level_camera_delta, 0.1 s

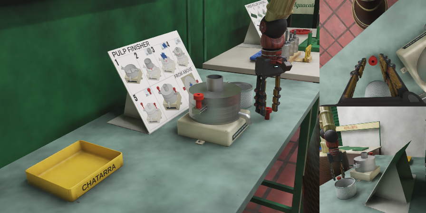R 351 464 1117, 1 100 1, -93 1 -36, 46. Base. Camera 510, -2 37 93, 100 5 0

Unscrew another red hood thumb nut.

R500492500 B500500500
